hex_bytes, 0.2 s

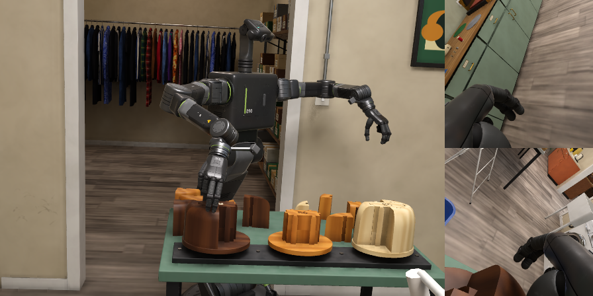R -6 441 1365, -15 99 -3, -9 -4 -99, 63, tips 15 7 125, 24 86 126, 7 84 126, -10 42 58, -22 41 52. L 703 363 2161, 1 100 1, -68 0 73, 61, tips 16 -9 124, 24 -85 126, 6 -85 125, -10 -40 66, -22 -39 60. Base. Camera 623, 1 20 98, 100 -5 0

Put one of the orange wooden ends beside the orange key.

8008008008008008004178008008008037E08008008008008027FD7F48007F281F8008008008008008005C9800800800800800800800800800800800800800800800800800800
